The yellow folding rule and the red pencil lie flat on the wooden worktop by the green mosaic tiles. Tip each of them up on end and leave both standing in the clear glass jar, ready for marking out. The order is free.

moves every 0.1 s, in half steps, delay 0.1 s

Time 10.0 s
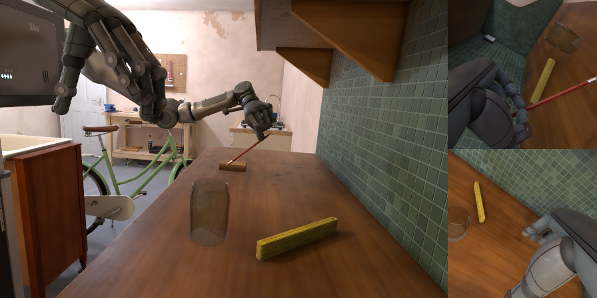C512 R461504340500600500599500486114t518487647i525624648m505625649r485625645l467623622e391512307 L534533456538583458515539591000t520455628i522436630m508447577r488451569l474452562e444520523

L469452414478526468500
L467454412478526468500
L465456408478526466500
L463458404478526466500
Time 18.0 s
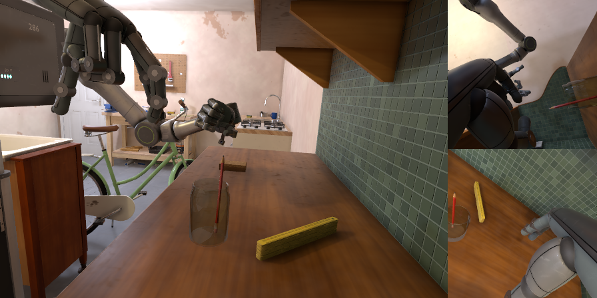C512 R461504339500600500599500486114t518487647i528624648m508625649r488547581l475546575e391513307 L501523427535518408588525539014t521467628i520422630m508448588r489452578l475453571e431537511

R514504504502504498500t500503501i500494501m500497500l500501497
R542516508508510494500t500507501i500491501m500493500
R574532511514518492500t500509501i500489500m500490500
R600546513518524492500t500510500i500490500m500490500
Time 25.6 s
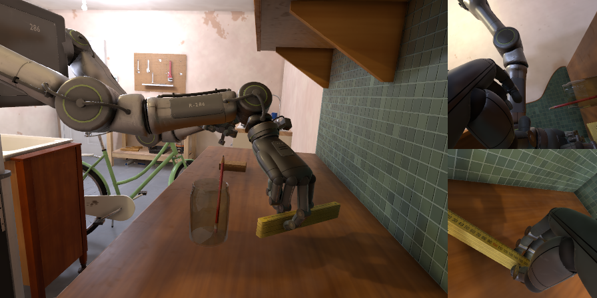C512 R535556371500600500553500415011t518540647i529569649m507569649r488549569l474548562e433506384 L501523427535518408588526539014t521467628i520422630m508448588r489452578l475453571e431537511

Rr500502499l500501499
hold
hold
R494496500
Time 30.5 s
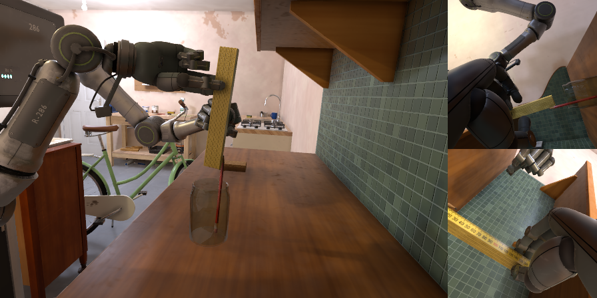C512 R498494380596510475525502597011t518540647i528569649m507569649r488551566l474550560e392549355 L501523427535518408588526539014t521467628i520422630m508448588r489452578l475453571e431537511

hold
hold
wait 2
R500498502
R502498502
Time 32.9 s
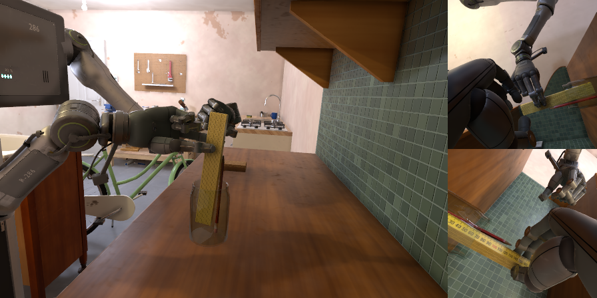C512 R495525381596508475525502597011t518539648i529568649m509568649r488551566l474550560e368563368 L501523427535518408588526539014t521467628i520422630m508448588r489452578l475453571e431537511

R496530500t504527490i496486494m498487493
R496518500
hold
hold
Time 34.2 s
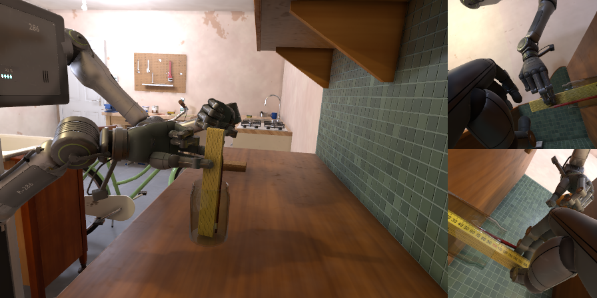C512 R494532381596509475525503597016t518536648i527571650m508570649r488551566l474550560e365565369 L501523427535518408588526539014t521467628i520422630m508448588r489452578l475453571e431537511

Rt500494500i501508500r500499505l500499503
Rt500497500r501497506l501498507
Rt500501500r500499507l500499505
Rt500501500
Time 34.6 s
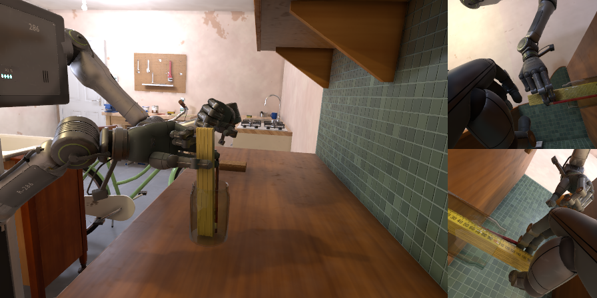C512 R494532381596509475525503597030t518531648i528579649m508578649r488549571l474548564e365565369 L501523427535518408588526539014t521467628i520422630m508448588r489452578l475453571e431537511

R494496502t500499500i500502500m500502500r500501504l500500502
R482488506t500495500i500505500m500505500r500500503l501500502
R466478512l501500502
R446464516l501500502
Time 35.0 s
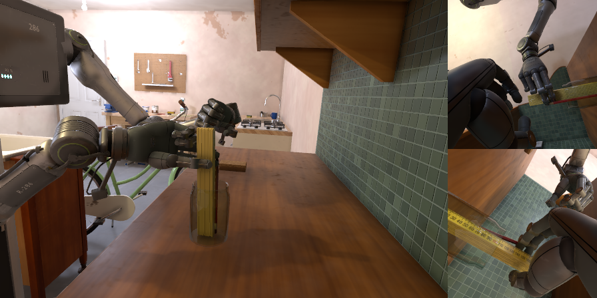C512 R494532381596509475525503597033t518530648i528581649m508581649r488548577l474547568e364565370 L501523427535518408588526539014t521467628i520422630m508448588r489452578l475453571e431537511

R432454521
R422448521502500498500l500499501
R418444521504500498500l500499501
R422444517506502498500
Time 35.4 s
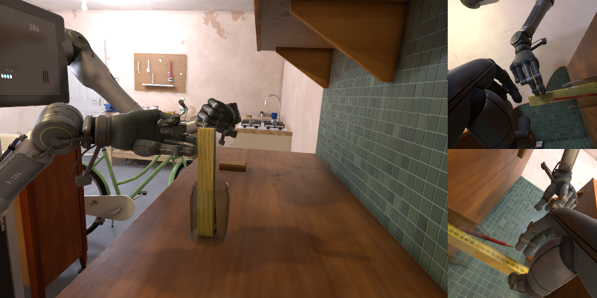C512 R484525384596508475525502597039t518527648i528584650m508584649r488548578l475547570e360566373 L501523427535518408588526539014t521467628i520422630m508448588r489452578l475453571e431537511

R432450515508502498500
R454466508
hold
hold
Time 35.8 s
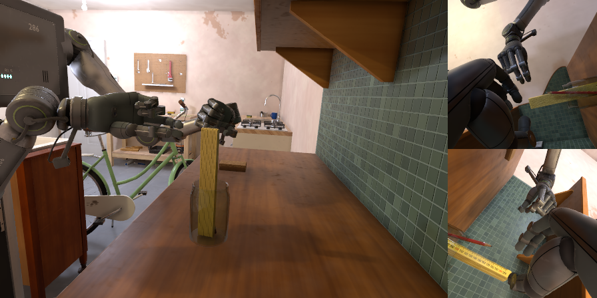C512 R473517386596508475526498597039t518527648i528584650m508584649r488548578l474546571e356568376 L501523427535518408588526539014t521467628i520422630m508448588r489452578l475453571e431537511

hold
hold
hold
hold
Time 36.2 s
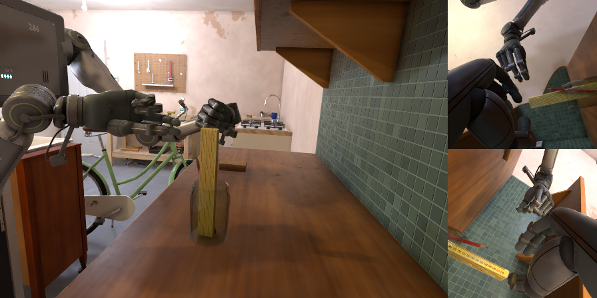C512 R472517386596508475526498597039t518527648i528584650m508584649r488548578l474546571e356568376 L501523427535518408588526539014t521467628i520422630m508448588r489452578l475453571e431537511

hold
hold
hold
hold
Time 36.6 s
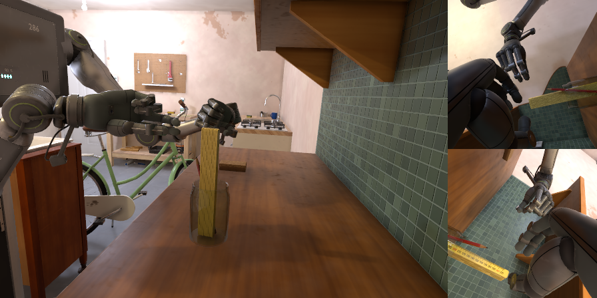C512 R472517387596508475526498597039t518527648i528584650m508584649r488548578l474546571e356568376 L501523427535518408588526539014t521467628i520422630m508448588r489452578l475453571e431537511

hold
hold
hold
hold
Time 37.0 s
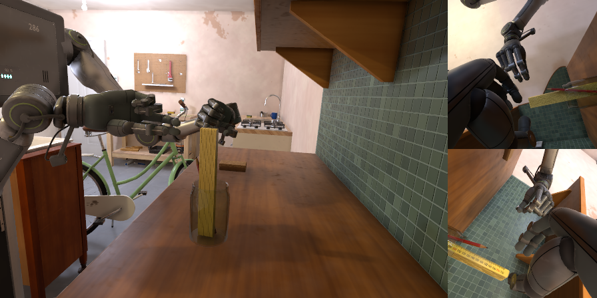C512 R472517386596508475526498597039t518527648i528584650m508584649r488548578l474546571e356568376 L501523427535518408588526539014t521467628i520422630m508448588r489452578l475453571e431537511

hold
hold
hold
hold
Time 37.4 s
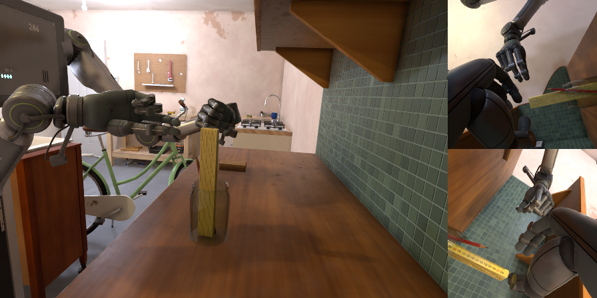C512 R472517386596508475526498597039t518527648i528584650m508584649r488548578l474546571e356568376 L501523427535518408588526539014t521467628i520422630m508448588r489452578l475453571e431537511

done
